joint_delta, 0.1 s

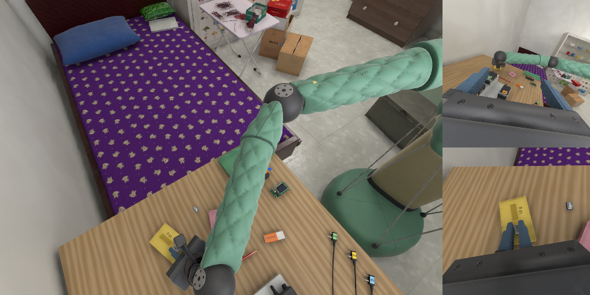R joints 78 34 -83 66 -142 98 105, 1018 -435 29, 17 -68 -72, -97 -25 0, 11. L joints 45 23 -17 97 -76 70 -38, 848 89 290, 11 -99 -7, -99 -11 8, 110. Torso joints 558. Camera 970 -282 706, -34 -41 -85, -77 64 -1

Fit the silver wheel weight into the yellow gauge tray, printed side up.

R498497500494500500503497
